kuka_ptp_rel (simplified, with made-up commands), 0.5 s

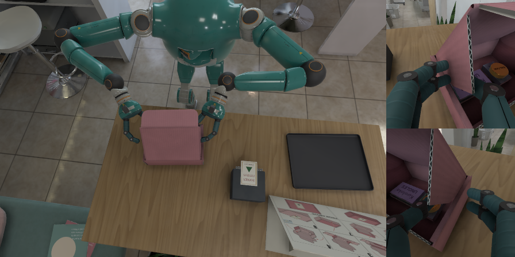R joints 80 94 -48 130 -132 31 -36, 581 -175 98, 74 51 -44, 55 -83 -3, 48, tips 0 -32 146, 12 32 147, -12 32 147. L joints 110 70 -74 134 -154 66 -5, 577 55 106, 84 -37 -41, -40 -92 1, 0, tips 0 9 144, 12 -10 146, -12 -6 144. Torso joints 326. Base. Camera 846 89 891, -36 -8 -93, -8 100 -5

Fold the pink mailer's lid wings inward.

R: PTP_REL {A1 10.37, A2 8.45, A3 -6.71, A4 -9.41, A5 53.42, A6 0.28, A7 -49.49}
R: GRIP(47.7)
R: SET_index({index_x 0.0, index_y -1.0, index_z 0.2})
L: PTP_REL {A1 -0.39, A2 -0.08, A3 -0.17, A4 -0.16, A5 -0.39, A6 -0.23, A7 0.11}
L: GRIP(0.0)
SET_torso({t1 2.0})
